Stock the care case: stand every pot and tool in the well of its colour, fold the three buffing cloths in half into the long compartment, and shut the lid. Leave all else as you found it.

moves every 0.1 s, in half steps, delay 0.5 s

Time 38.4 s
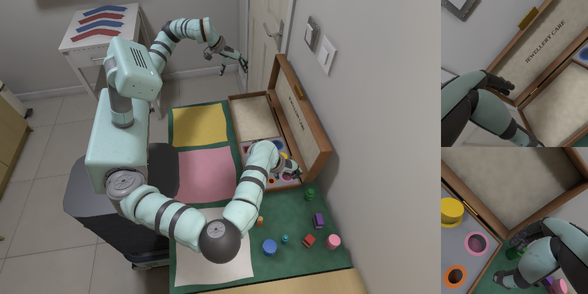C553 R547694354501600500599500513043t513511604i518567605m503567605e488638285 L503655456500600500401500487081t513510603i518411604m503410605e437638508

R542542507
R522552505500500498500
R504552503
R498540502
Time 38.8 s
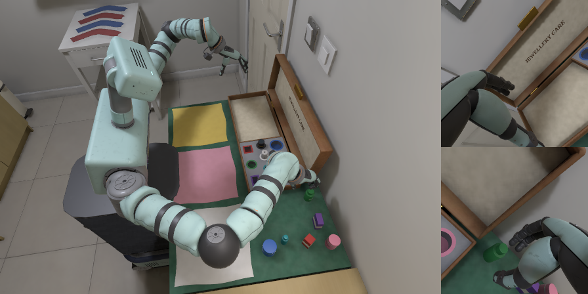C553 R559694347500600500599500513043t513511604i518567605m503567605e488640285 L503655456500600500401500487081t513510603i518411604m503410605e437638508

R496526501
R496512501
hold
R498498500
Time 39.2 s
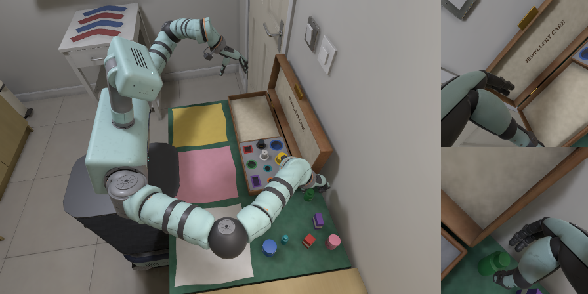C553 R567706348500600500599500513043t513511604i518567605m503567605e493647291 L503655456500600500401500487081t513510603i518411604m503410605e437637508

hold
hold
hold
hold
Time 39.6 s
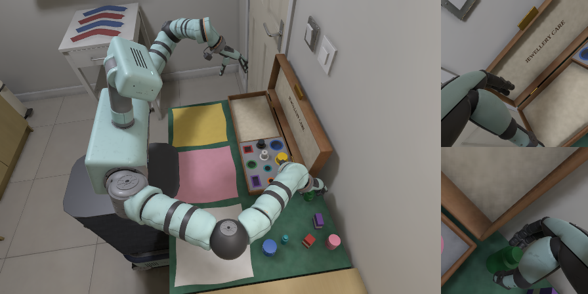C553 R567710348500600500599500513043t513511604i518567605m503567605e493649291 L503655456500600500401500487081t513510603i518411604m503410605e437637508

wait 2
Rt500506500i500495500m500495500
hold
Ri500495500m500495500
Rt500504500i500495500m500495500
Rt500504500i500495500m500495500
Ri500495500m500495500
Rt500504500i500495500m500495500
Rt500501500i500499500m500500499
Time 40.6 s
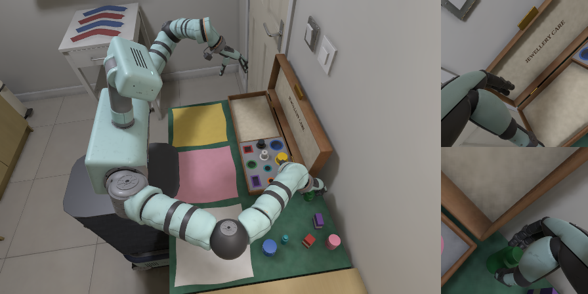C553 R567710348500600500599500513034t513516604i518563605m503563605e493650291 L503655456500600500401500487081t513510603i518411604m503410605e437637508

Rt500506499i499497499m500499499
Rt501512497i499494498m500498499
Rt501514496i499491497m500496499
Rt501513497
